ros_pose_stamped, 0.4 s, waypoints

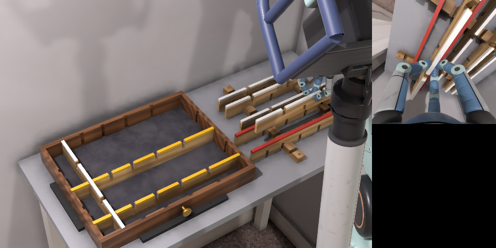R 394 -262 106, 0 0 -100, 100 -7 0, 2, tips 0 -14 146, 6 4 145, -4 4 146. Base. Camera -369 746 1137, 57 -44 -69, -58 -81 3
pose: {position: {x: 0.3938, y: -0.2624, z: 0.1064}, orientation: {x: 0.730, y: 0.683, z: 0.001, w: 0.001}}
gripper: {position: 0.0015}
thumb: {thumb_x: 0.0000, thumb_y: -0.0141, thumb_z: 0.1459}
index: {index_x: 0.0055, index_y: 0.0036, index_z: 0.1454}
middle: {middle_x: -0.0043, middle_y: 0.0036, middle_z: 0.1456}
base: {forward: 0.0000, left: 0.0000, turn_left: 0.000}

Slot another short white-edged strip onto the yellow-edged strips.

pose: {position: {x: 0.4129, y: -0.1146, z: 0.1210}, orientation: {x: 0.853, y: 0.521, z: 0.004, w: 0.002}}
gripper: {position: 0.0318}
thumb: {thumb_x: 0.0000, thumb_y: 0.0130, thumb_z: 0.1280}
index: {index_x: -0.0244, index_y: -0.0144, index_z: 0.1166}
middle: {middle_x: 0.0262, middle_y: -0.0150, middle_z: 0.1151}
